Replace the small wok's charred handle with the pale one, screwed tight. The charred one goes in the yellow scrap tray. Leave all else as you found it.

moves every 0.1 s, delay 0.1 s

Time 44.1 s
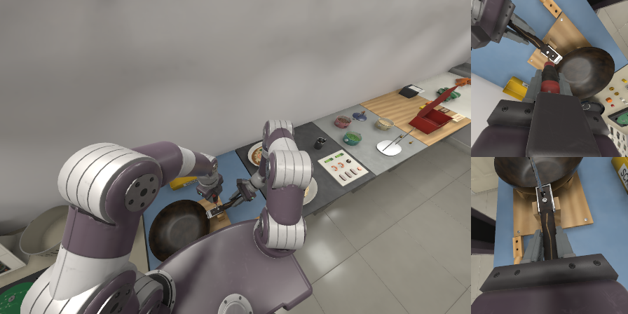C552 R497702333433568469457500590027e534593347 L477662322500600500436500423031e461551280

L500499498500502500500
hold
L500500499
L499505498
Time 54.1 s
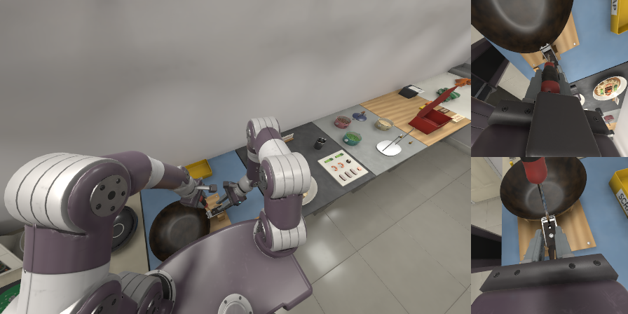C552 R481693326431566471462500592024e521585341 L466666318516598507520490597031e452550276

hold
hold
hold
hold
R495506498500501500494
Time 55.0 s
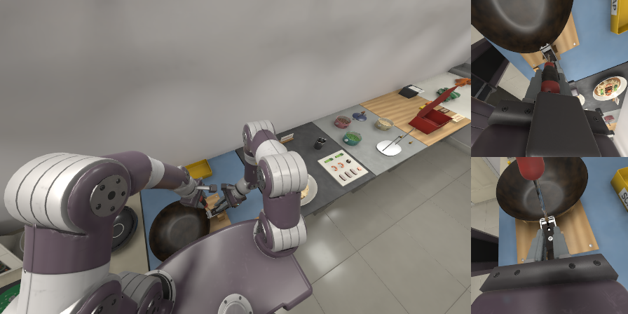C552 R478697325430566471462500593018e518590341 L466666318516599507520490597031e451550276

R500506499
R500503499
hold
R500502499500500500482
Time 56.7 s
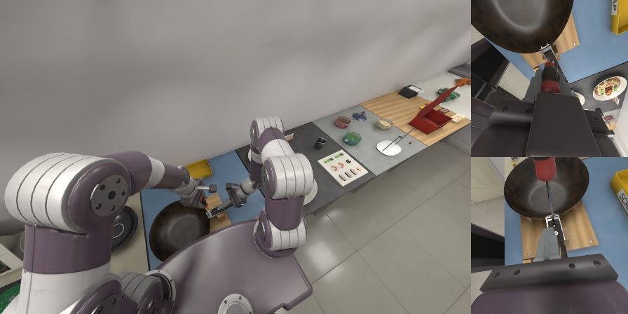C552 R484692323430565472462499592000e524585340 L466666318516599507520490597031e451550276

hold
R499500499
hold
hold
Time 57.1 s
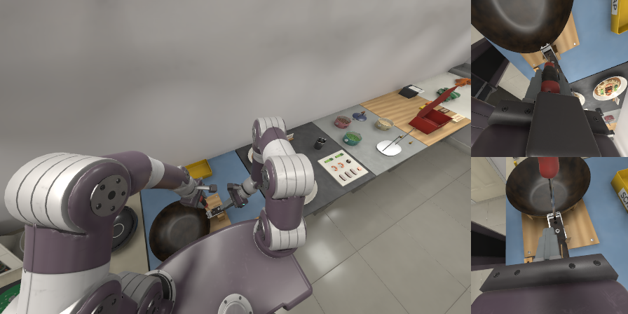C552 R485692323430565471461499592000e525585340 L466666318516598507520490597031e451550276

R509498506500499499526 L500499499
R518496513501498498540
R521495515501498498540
R521496515501498498524
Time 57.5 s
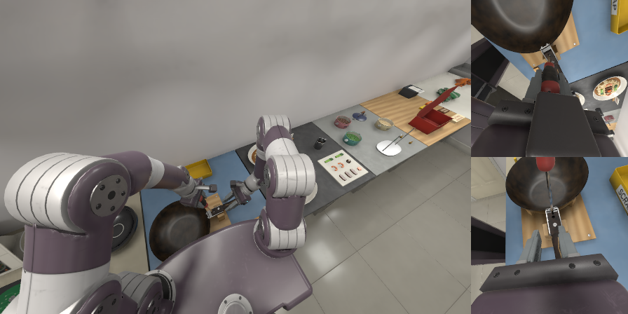C552 R490691327432567470460499591045e528583341 L466666318516599507520490598031e451550276

R521499517500498499500
R520504516 L500499498
R511512509500499499500
R501520502501499499495
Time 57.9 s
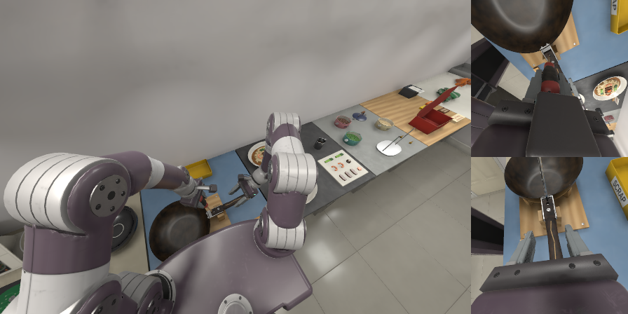C552 R498692334433567469458500591060e536583344 L466665317516599507520490597031e451550276

R494523497
R493520496500500500460
R496512497500501500460
R499504498501501500473
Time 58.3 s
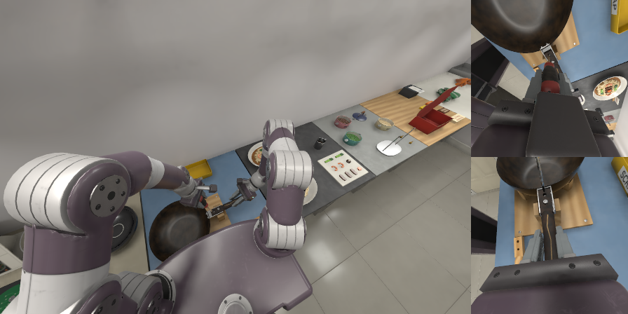C552 R497701333433567468457500590027e535592347 L466665317516599507520490597031e451550276

hold
R498500498500500499500
hold
L500500499
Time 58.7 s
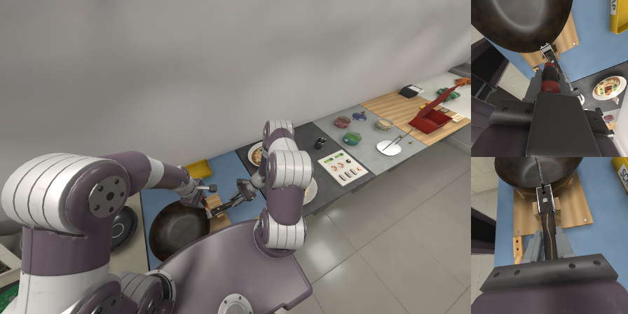C552 R497701333434568469457500590027e535593347 L466665318516599507520490597031e451550276

L501492499499501500500
L503485499500504501500
L509488502500510503500
L515494504499516505500
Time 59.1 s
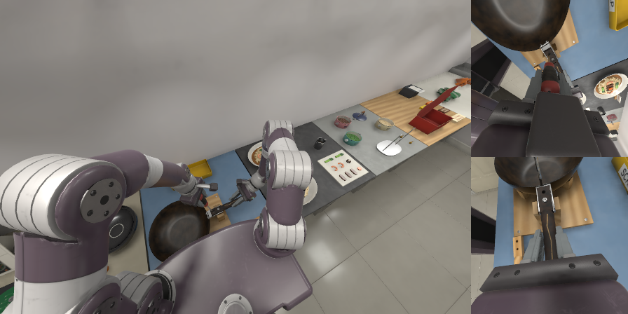C552 R497702333434568469457500590027e534593347 L467661318515599506524490596031e451548274

L519497506499520507500
L521498508499521507500
L519498507499520506500
L515498505500517505500
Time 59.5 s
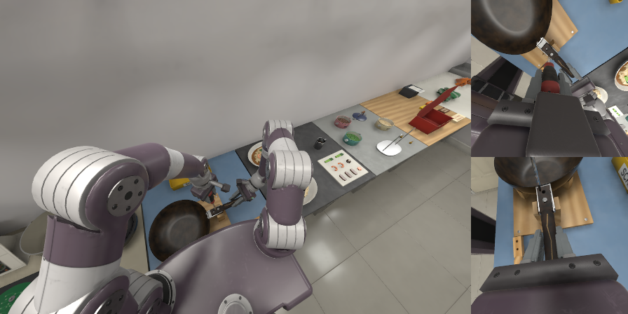C552 R496702333434568469457500590027e534592347 L475661321505600501552497585031e457549277

L511498503500513503500
L508498501500512502500
L504499499500527501500
L501500497500544500500
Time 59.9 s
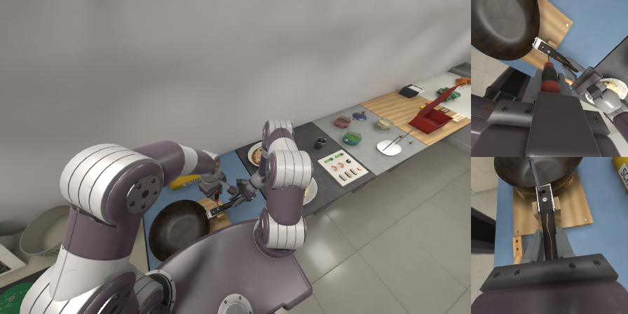C552 R496702333434568469457500590027e534592347 L480660323500600499571500570031e461551280

L500500495500551500500
L499500495501552500500
L498500495500553500500
L497499495500553500500
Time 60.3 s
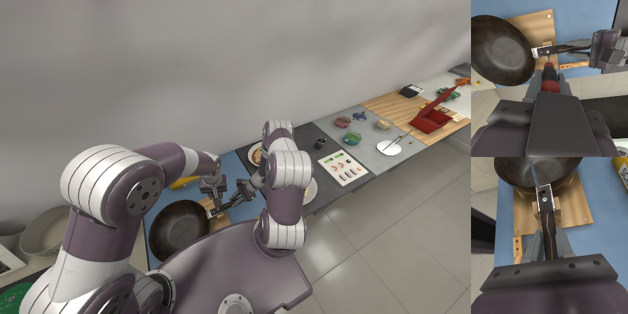C552 R496702333434568469457500590027e534592347 L480661322500600500600500502031e462551279

L497499496500553500500
L497500496500553500500
L496500497500553500500
L496500498501554500500
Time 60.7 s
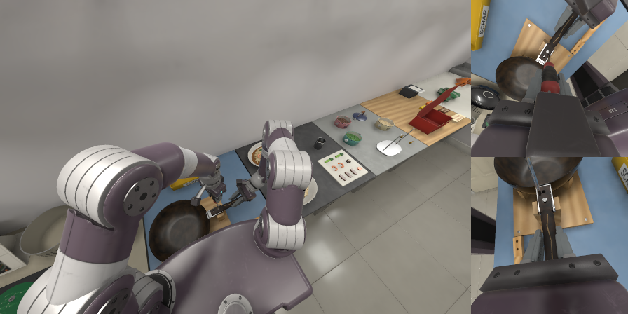C552 R496702333434568469457500590027e534592347 L479661321500600499571499430031e461551279

L496499499501554500500
L496499499500553500500
L496500500500553500500
L496500500501553500500
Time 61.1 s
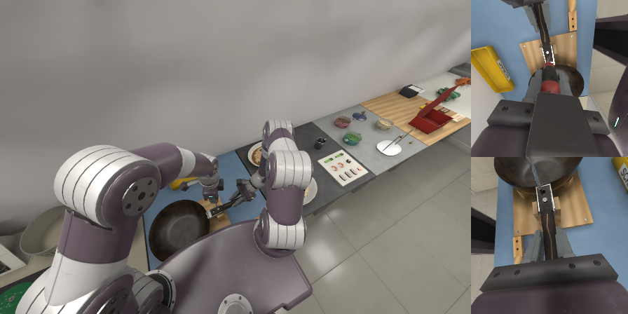C552 R496702333434568469457500590027e534592347 L478661321500600499498499400031e461551279

L497500501501553500500
L498499501500550500500
L498499500500531500500
L499499499501511500500
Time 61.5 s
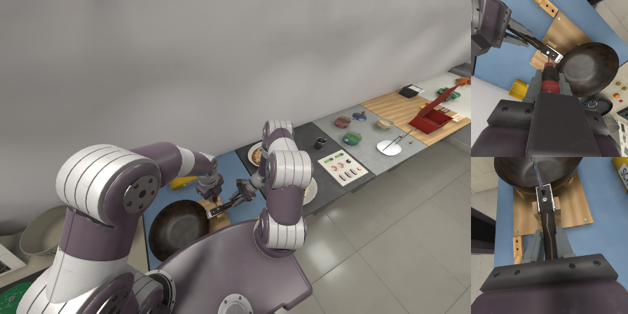C552 R496702333434568469457500590027e534592347 L477661322500600499431499427031e460551279

L499499498
hold
L499499498500500500500
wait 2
R498498498501500499500 L501501498
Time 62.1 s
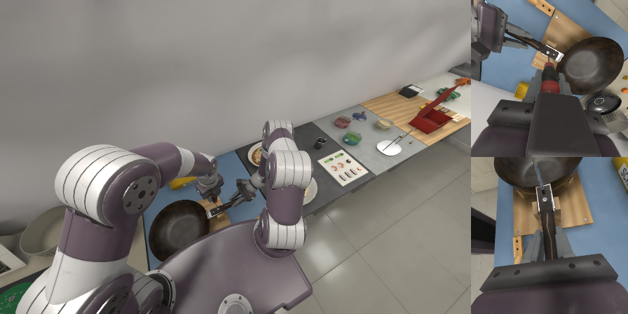C552 R496702333434568469457500590027e534592347 L477661322500600500428500430031e460551279

R498497498502500497500 L503502497
R498497497502500496500
R498497498502500496500 L500500498
L500505499
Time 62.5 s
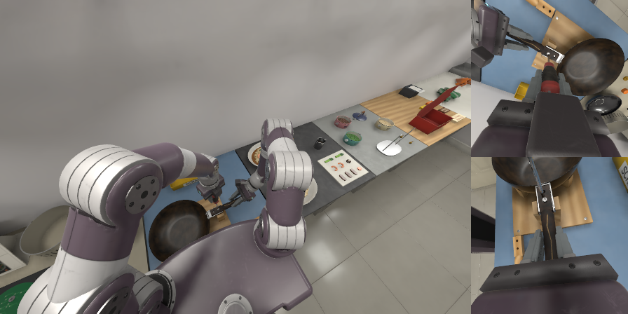C552 R496701333436571471458500591027e532590346 L478662322500600500428500430031e461551279

R499499498 L500510499500497499500
L500507498500476499500
L500503497500454500500
L501503498499443501500
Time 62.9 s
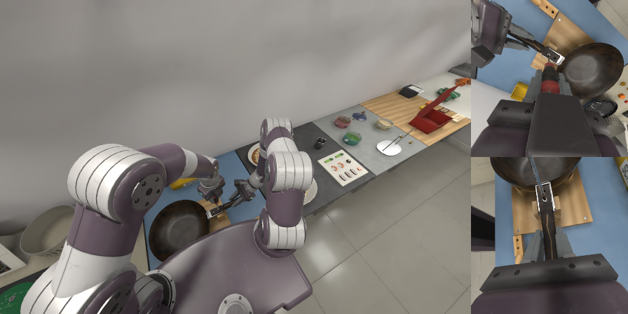C552 R496701333438573471457499591027e532589345 L478664322501600500439500420031e461552281

L501503498499441500500
L501503498499441500500
L500503499499441500500
L500503499499441500500
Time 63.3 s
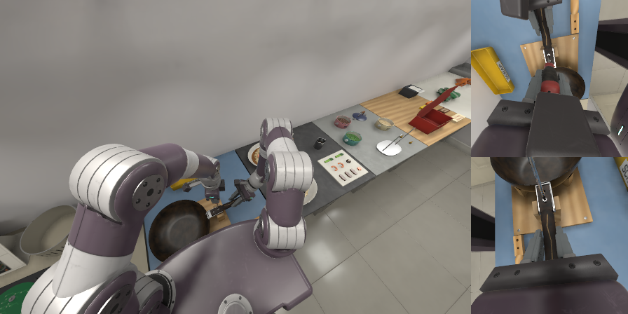C552 R496701333438573471458499591027e532589345 L479664322500600500521500402031e462553281

L500503499499440500500
L500503499499441500500
L499502499499441500500
L499502499499440499500
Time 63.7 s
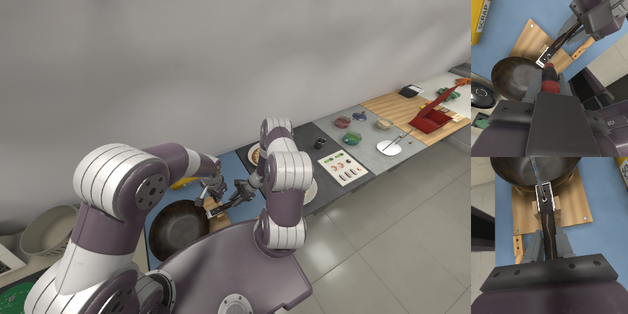C552 R496701333438573471458499591027e532589345 L480664323500600500589500454031e463553282

L498502499500441499500
L498502499500441499500
L498502499500440499500
L498502499500440499500
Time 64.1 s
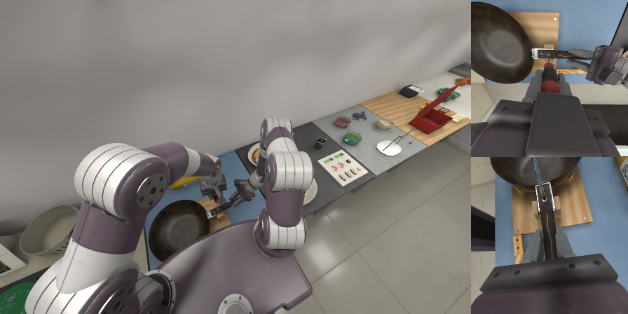C552 R496701333438573471458499591027e532589345 L479664324499600500592501539031e463553282

L497502499500441499500
L497502498500441499500
L497502498500440499500
L497502497500440499500
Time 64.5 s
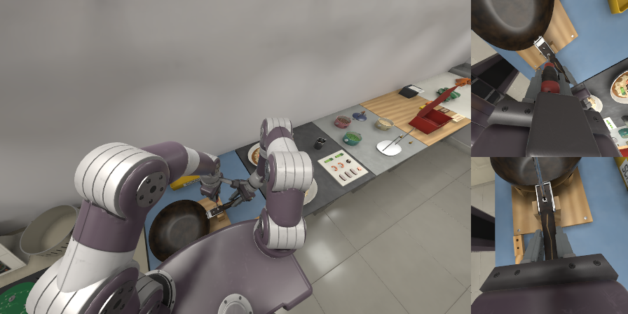C552 R496701333438573471458499591027e532589345 L478664324499600499529501596031e462553282

L498502497500440500500
L498502496500441500500
L498501496501445500500
L498496497501468500500
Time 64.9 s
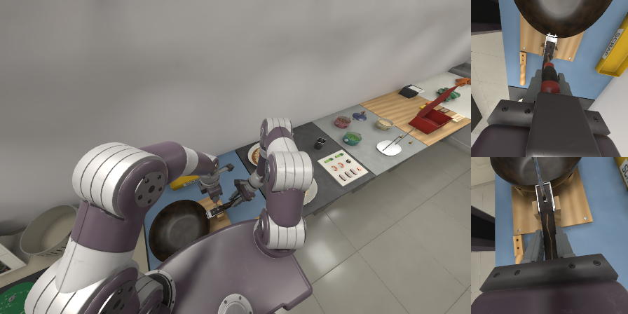C552 R496701333438573471458499591027e532589345 L478664324500600499444501583031e462553282

L499491498500497500500
L500491499500526500500
L501496500500547500500
L501499500500555500500
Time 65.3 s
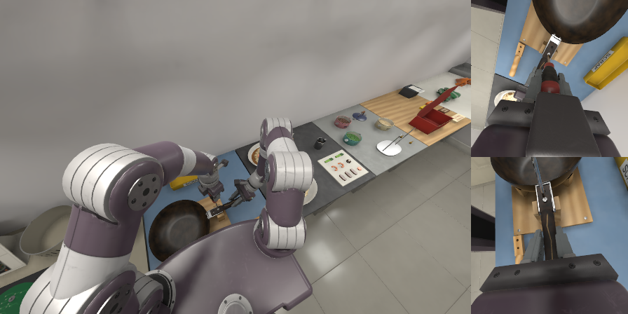C552 R496701333438573471457500590027e532589345 L478662323500600499436500576031e461552280

L501499500500557499500
L501499499500558499500
L501499498500558500500
L501499498500557500500
